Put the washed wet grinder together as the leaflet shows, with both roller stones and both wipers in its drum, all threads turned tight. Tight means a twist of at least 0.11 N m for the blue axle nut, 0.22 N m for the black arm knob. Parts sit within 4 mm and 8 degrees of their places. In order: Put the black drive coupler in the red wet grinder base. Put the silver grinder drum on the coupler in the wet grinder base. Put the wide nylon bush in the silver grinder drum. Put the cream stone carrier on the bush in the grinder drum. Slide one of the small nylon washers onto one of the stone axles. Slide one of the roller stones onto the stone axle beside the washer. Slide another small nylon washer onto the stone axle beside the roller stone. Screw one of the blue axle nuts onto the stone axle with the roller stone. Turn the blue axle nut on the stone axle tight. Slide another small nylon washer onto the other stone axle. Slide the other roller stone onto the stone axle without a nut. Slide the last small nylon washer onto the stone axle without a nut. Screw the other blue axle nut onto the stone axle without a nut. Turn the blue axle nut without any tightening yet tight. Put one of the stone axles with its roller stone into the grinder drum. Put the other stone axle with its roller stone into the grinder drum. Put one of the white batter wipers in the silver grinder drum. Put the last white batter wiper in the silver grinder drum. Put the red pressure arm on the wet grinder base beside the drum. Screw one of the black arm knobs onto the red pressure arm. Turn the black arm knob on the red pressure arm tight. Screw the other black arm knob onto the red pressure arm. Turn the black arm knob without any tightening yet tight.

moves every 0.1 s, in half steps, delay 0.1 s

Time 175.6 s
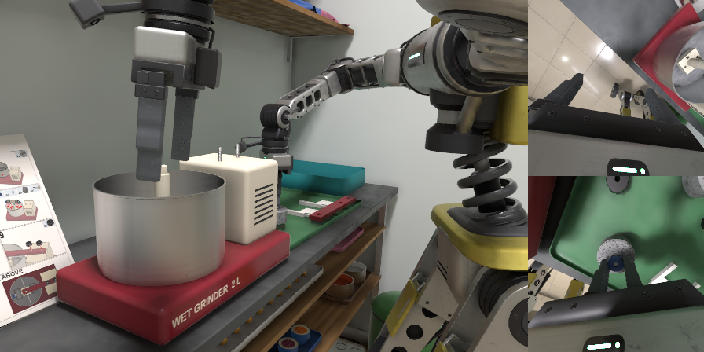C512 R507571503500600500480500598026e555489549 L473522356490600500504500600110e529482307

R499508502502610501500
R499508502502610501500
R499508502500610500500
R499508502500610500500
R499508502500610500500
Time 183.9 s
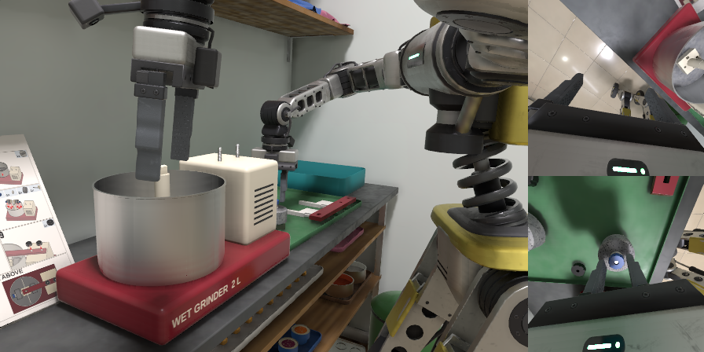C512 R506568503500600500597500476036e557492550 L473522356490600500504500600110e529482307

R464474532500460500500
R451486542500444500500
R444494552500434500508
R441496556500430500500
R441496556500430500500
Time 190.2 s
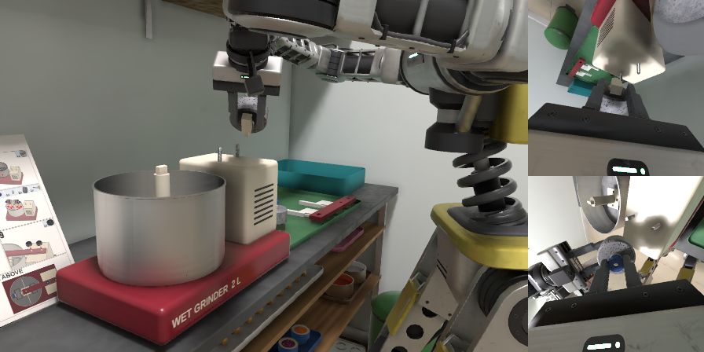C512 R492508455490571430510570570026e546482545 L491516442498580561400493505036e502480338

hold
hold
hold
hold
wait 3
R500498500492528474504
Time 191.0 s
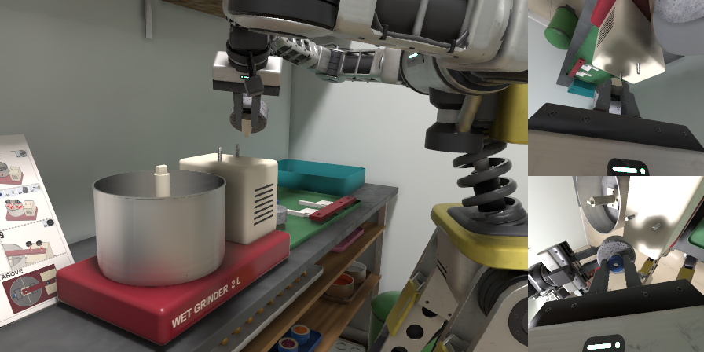C512 R492508455490571430510570571025e546482545 L491516442498580561400493506017e502480338

R500498500489554447500
R500496500490564437500
R500496500490564437500
R500498500490554448500
R500498500493542459500e504486501
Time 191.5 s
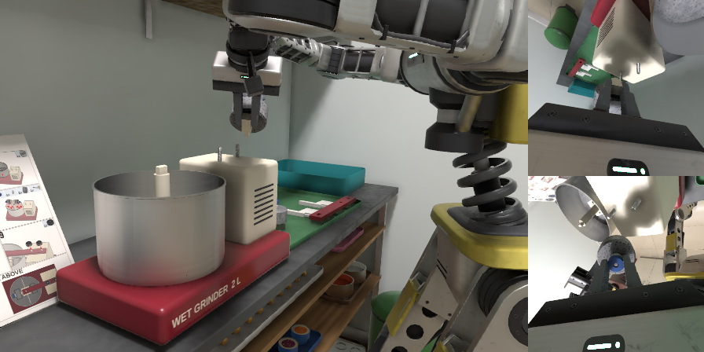C512 R492508455490571430570555545026e547480545 L491516442498580561400493506017e502480338

R500498500493536464500
R500498500495536466500
R500498500495536466500
R499498502493536464500
R499500502493538464504
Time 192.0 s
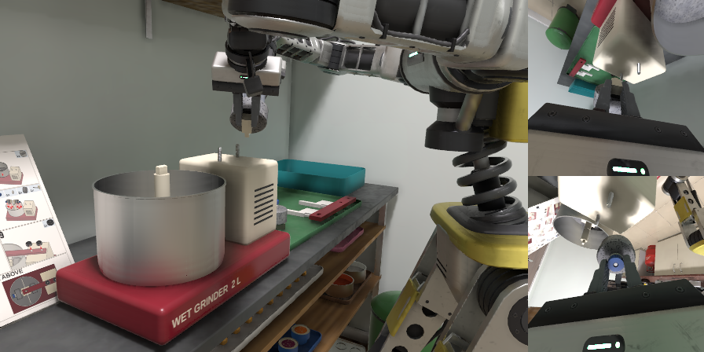C512 R492508455490571430595528516027e548477545 L491516442499580561400494506017e502480338

R499500502495536466500
R499498502497522478500
hold
hold
hold
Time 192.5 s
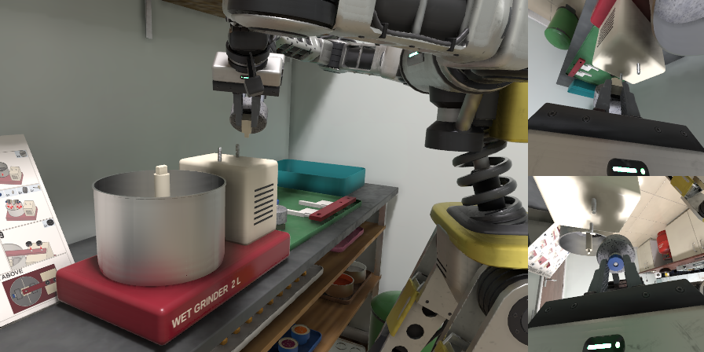C512 R492508455490571430599509496026e548476545 L491516442498580560400493505017e502480338

hold
R500500500499516485500
R500500500496532469500
R500498500493538464500
R500498500495536466504
R500498500497524478500
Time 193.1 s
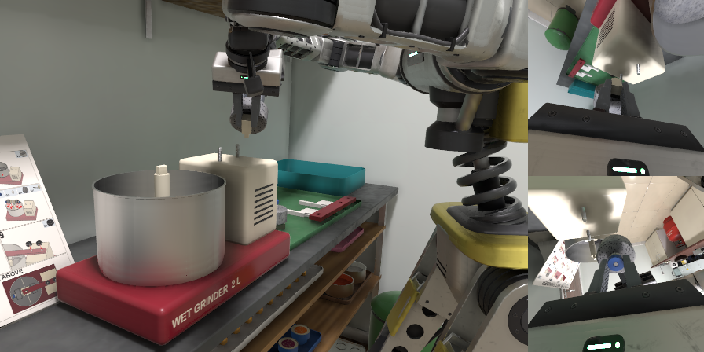C512 R492508455490571430596488475026e548475545 L491516442498580560400494506017e502479338

hold
R499500502
hold
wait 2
R500502500501502498516
hold
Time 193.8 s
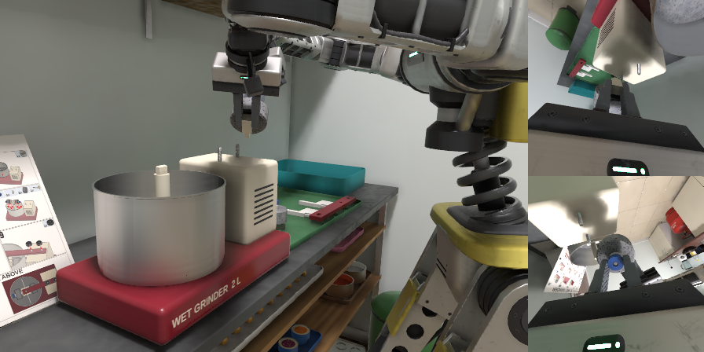C512 R492508455490571430593482469026e548474545 L491516442499580560400494506017e502480338

hold
hold
R502490507
R505476523
R512468538503496503500 L493496495495504502500
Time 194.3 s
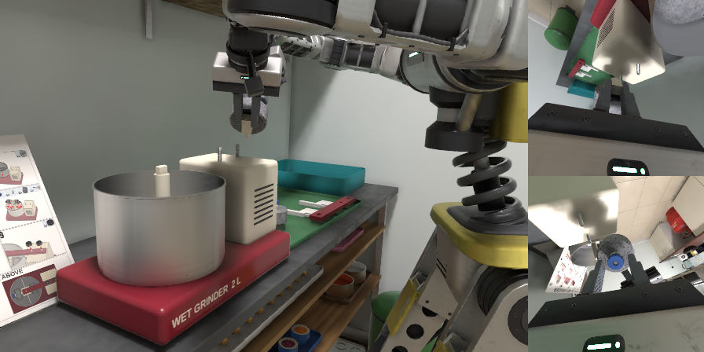C512 R492507457490571431593482468042e548474545 L491516442498580560400493505017e502479338

R525470551508488507500 L480496485486508504500
R543484559516476516500 L459496471472516507500
R561506561524462523500 L440496458458524511500
R569520562530454529500 L430492452449528512500
R569526564532450530500 L427488447445530511500
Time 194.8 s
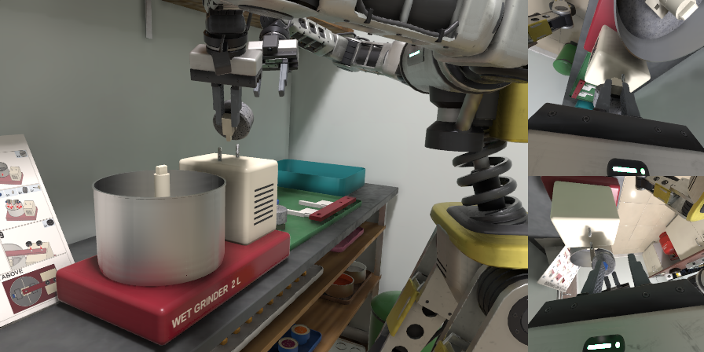C512 R503503472493579439599499488042e559474550 L481516435500593537403491522017e500475344

R560526565532448530500 L431486449449528512500
R545526566533446528500 L440490458458522511500
R529526569534444524500e533504507 L450498466465518509500
R512526570533444522500e520500503 L455506470470518508500
R497524571531442519500 L464526475477514507500
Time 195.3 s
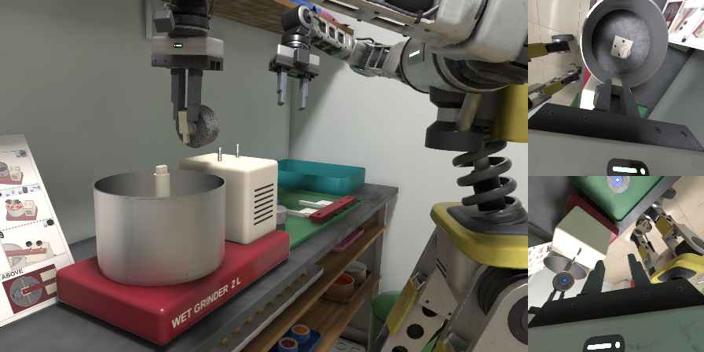C512 R515510490495593462589521539042e572477554 L465515423495600497411497546017e498466359

R480524571532442517500 L478552484486508504500
R462524572533442516500 L490568492493504502500
R447524573533440514500 L498572499
R442522571530442510500 L502572501
R442518564528448510500 L502572501
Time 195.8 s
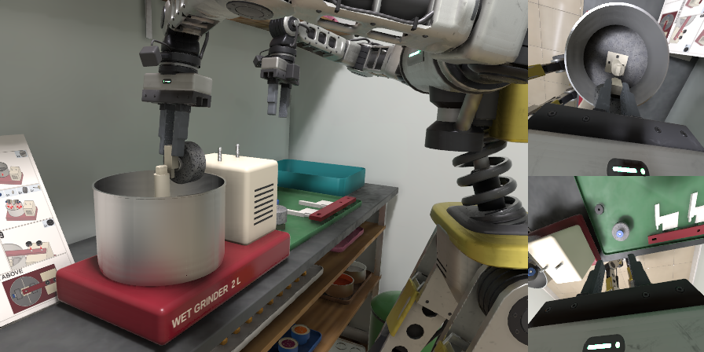C512 R506517510494599488551513585042e570477553 L460531420492599487414500552017e496471362

R448514552525458509500 L500564500
R462510536517470506500 L500548500
R478506522511482504500 L500528500
L502510501
hold
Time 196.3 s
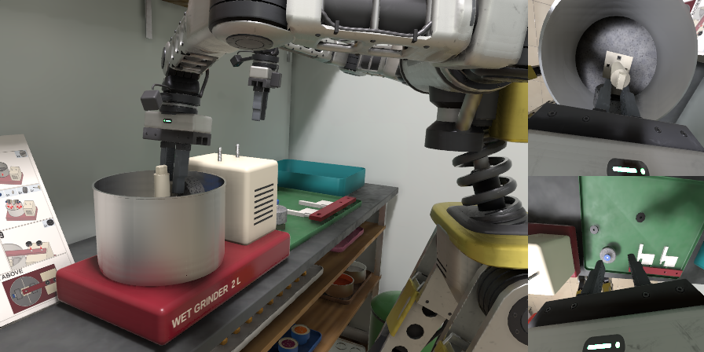C512 R495520520491600502523500597042e564477552 L460545420492599487414500551017e495479362

hold
R500500500
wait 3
L501506498
L499514497
L499518497
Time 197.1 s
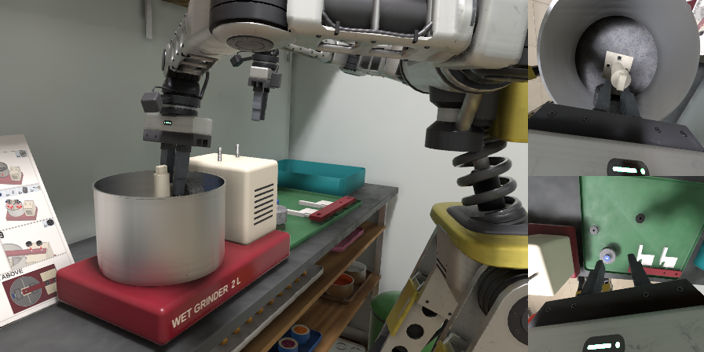C512 R495520520490600502523500597042e564477552 L460546420492599487414500551017e495480362

L500514500
L502514501
L502514501
L500516500
L500518500e498506506
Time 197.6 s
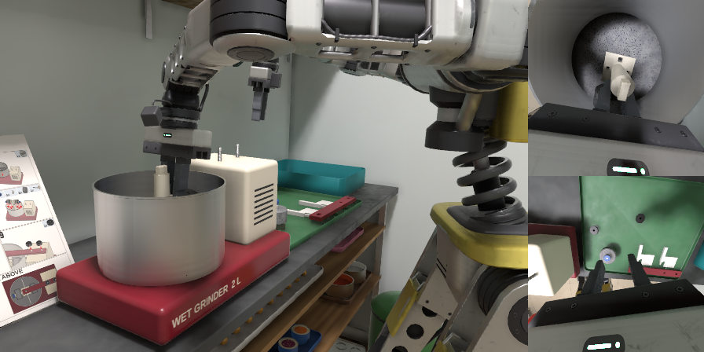C512 R495520520490600502523500597042e564477552 L460551420492599487414500551017e495482363

L500512500e499502504
Le499500502
hold
hold
R498502495500486500503 L500500500500500500514
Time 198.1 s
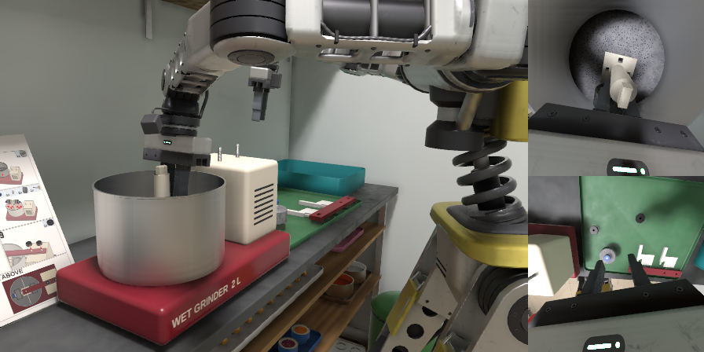C512 R495520520490600502523500597042e564477552 L460553420492599487414500551017e495483363

R498508489501472498500 L500496500
R496516482503454497500 L502478501
R493520477505440498500e487496495 L500456500
R494520475505434498500 L500432500
R494518475503432497500 L501416498
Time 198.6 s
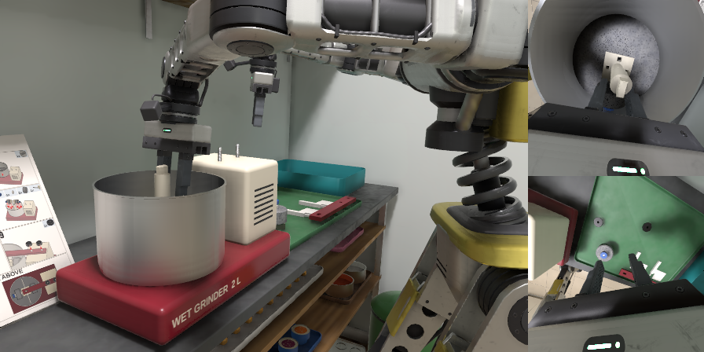C512 R494523516492600501485497599045e561477551 L460546420492599487414500551031e495481363

R494520475503430497500 L503414492500502500500
R494522475503430497500 L505426480501510498500
R494522475503430497500 L509446450501524498500
R492520474503430499500 L515466420501538498500e524476413
R492520474503430499500 L518476398501548496500
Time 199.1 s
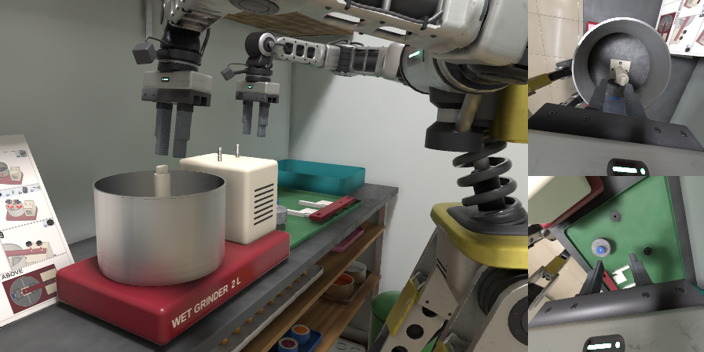C512 R493529509494600500427496569045e556478549 L462527412491599489421500562031e497471356

R494520475503430497500 L521478391501554496500
R494522475503430497500e478502490 L522478389501556496500
R492522474503430499500e480502491 L522476389501556496500
R494520475503430499500e477500488 L522480387499556496500
R494520475501430498500 L522484387499554497500
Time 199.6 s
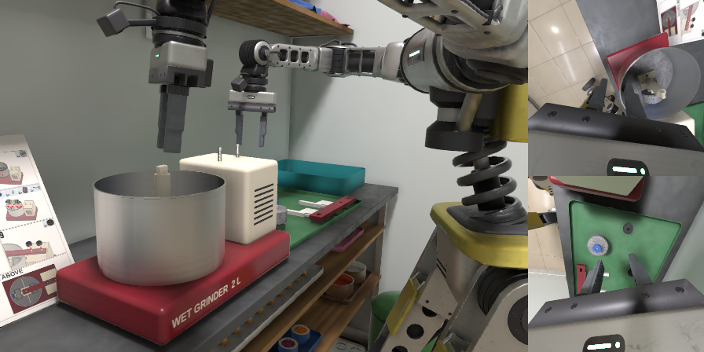C512 R491535502497600500400497509045e550479547 L468521382490599496462500592031e510470327

R492520474501430498500 L520490395501550498500
R494522475501432496500 L517494408501544498500
R493520477501436498500 L513496431501534498500
R494516481501444498500 L509498455500522500500
R496512486501456498500 L503500478498510499500
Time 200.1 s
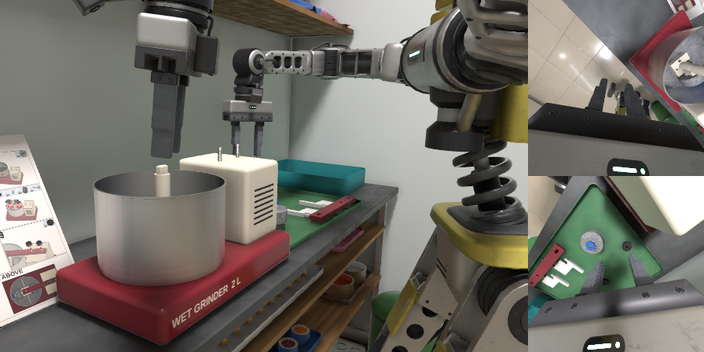C512 R489540495499600499414499449045e544481543 L473519358490600501501499600031e528475309

R497508490500470500500 L500500494498504499500
R498504495500486500500
R501502498
hold
hold
hold
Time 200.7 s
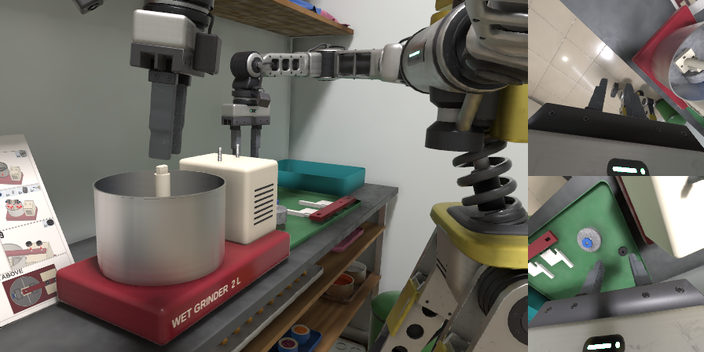C512 R489542493500600500425500434045e542482542 L473519357490600500504500600031e530476307

hold
B500500496
B500500485
B500500469
L499500502 B500500453
R501500503 B500500441
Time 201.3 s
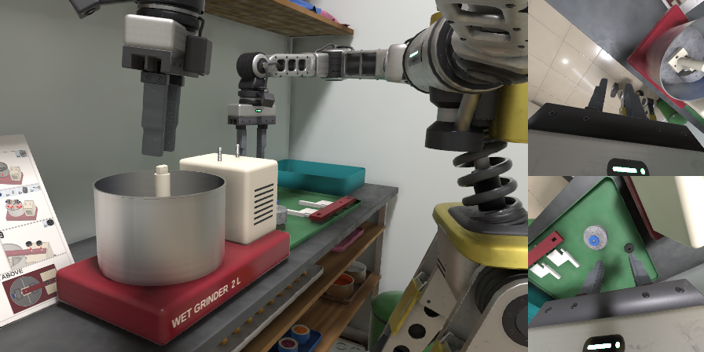C512 R493542499500600500421500439045e547482544 L469519364490600501510500599031e525476310

L499500502 B500500434
L499500502 B500500432
B500500434
B500500440
B500500449
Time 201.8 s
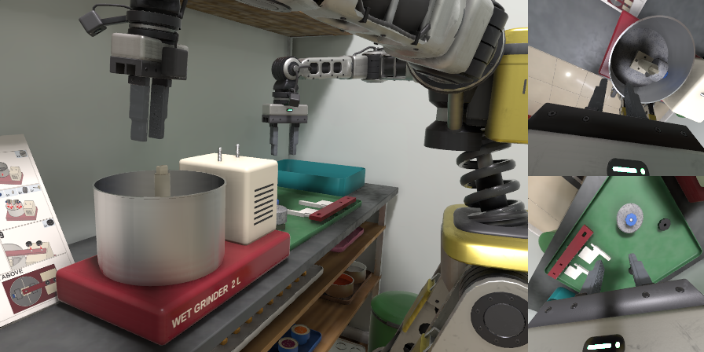C512 R515542521500600499408500460045e578482551 L458519396491600503534500594031e499476329

L501500498 B500500463
B500500479
hold
R499500497 L499500496
R498500499 L501500498
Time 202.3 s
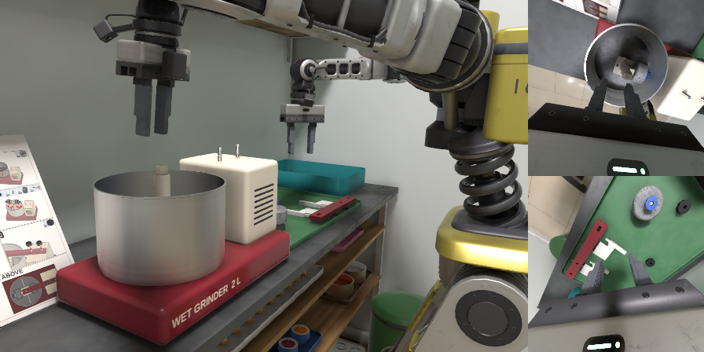C512 R525542527500600499405500469045e593482551 L456519408491600504543500590031e489476341

hold
hold
L500500500
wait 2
R488514485
R473530469
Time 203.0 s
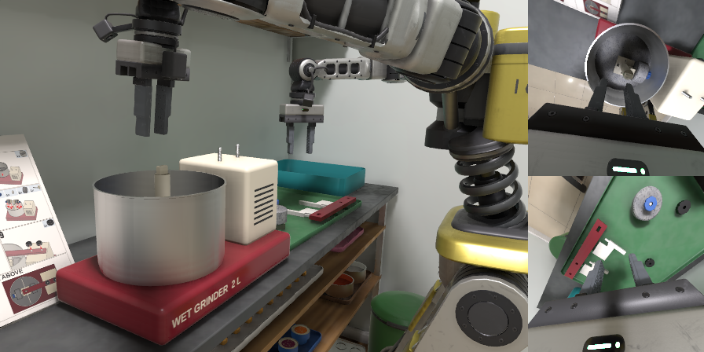C512 R524542527500600500405500469045e592482551 L456519408491600504543500590031e489476340

R453548452
R441560439
R438564434
R445558439502498501500
R459542454
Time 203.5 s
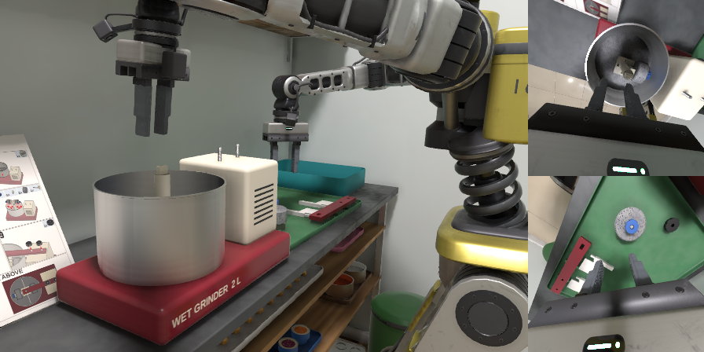C512 R512555514500600499405500469045e575488545 L456519408491600504543500590031e489476340

R471528469
R486514487
hold
R500500500
hold
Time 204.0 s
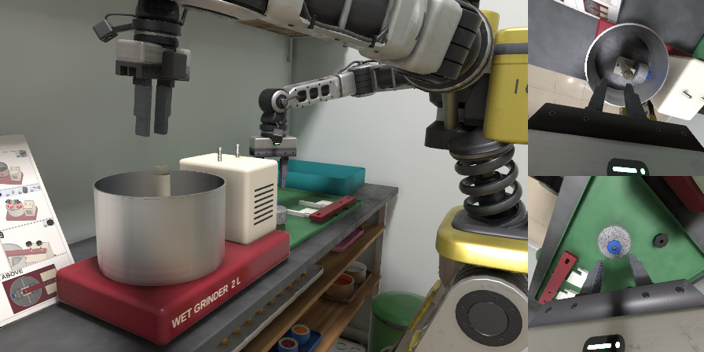C512 R505562507500600500405500468045e567492540 L456519408491600504543500590031e489476340

R501504498
R505518487
R508536477
R506544483
R503542492
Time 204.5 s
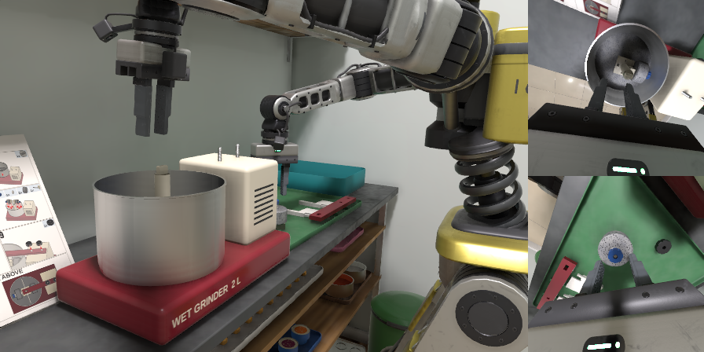C512 R506567503500600500405500468045e566494540 L456519408491600504543500590031e489476340

R501524498
R501508498
hold
R500500500500500500460
R500500500500500500460
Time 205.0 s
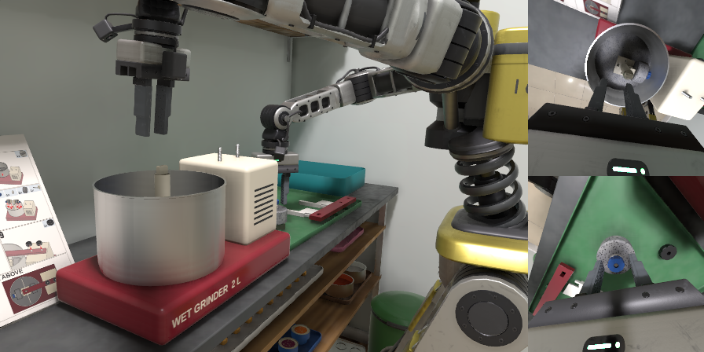C512 R507572503500600500405500468040e566497539 L456519408491600504543500590031e489476340

R500500500500500500474
hold
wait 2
R500476500498504499500 L507500511503494497505
R501454498496510501500 L517500523506486496500
R501444496491526501500e514472513 L527500537507478492500
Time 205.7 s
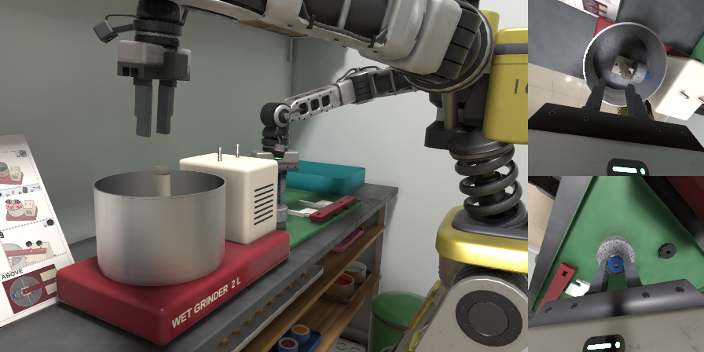C512 R507569503500600499405500470026e566496539 L457519409492600505540498592036e489476340

R505446491484544499500 L536500548511470487500
R506452489480560497500 L544502557512464483500
R507458486478566497500 L547504565511460481500
R507460486476568496500 L550504568512460479500
R506460487474568495500 L550504568510458478500
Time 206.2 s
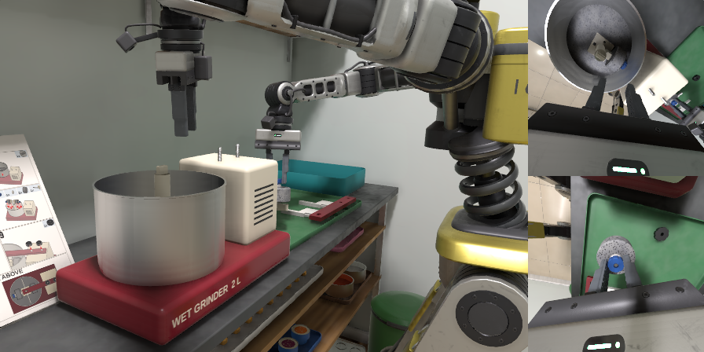C512 R508556500498599483402501519026e571492543 L467519424503599514508486599036e485475347

R506460487473568493500 L549504566508458477500e484496533
R507458486472568488500 L549506566509460475500e486494533
R507458486473566486500 L549506566509460474500
R506458487473566486500 L549506566507460473500
R504458489471566486500 L549506566505460472500
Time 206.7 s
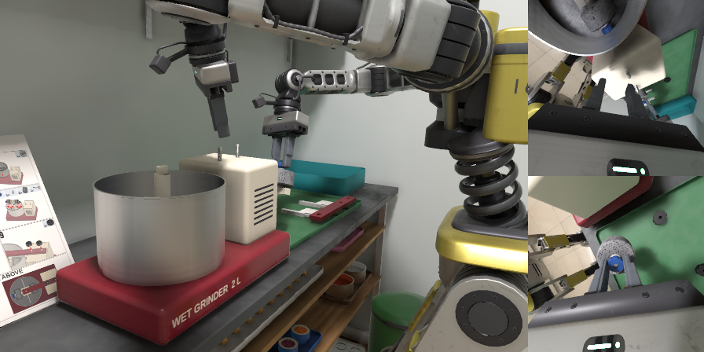C512 R510546496489592463433521571026e580491547 L481521443518595526467481592036e481474356

R506460487470564483500e536488512 L549506566507460475500
R506460487468564483500 L547506565507460475500
R506458489467562480500 L547506565507462473500
R506456489465560479500 L545506564507462475500
R504458489465560479500 L542506561506464477500
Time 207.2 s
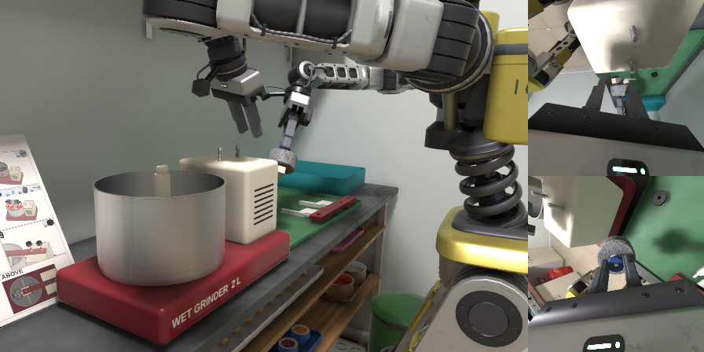C512 R511535493477582447489551585026e590490550 L494523461528587540432489572036e477476366

R504462489467556480500 L535504550505468479500e496498530
R503464492469550481500 L528504541504474482500
R502472494476538485500 L519502530504482489500
R503480497482524490500 L514502520503488492500
R501488498491512495500 L507500509
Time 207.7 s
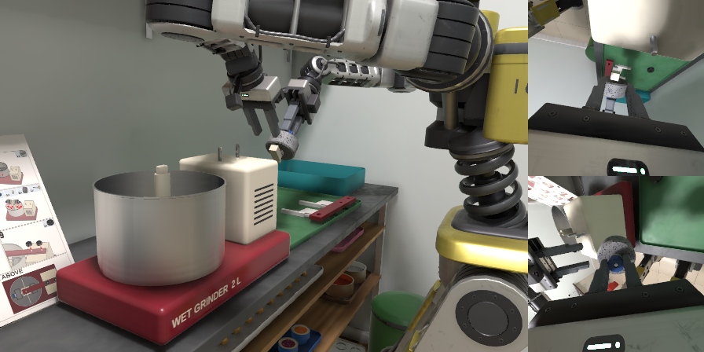C512 R512526491464572440534570563026e598488552 L501524473531581550415499553036e476477373

hold
L500500500
hold
R502498501497500501500
hold
hold
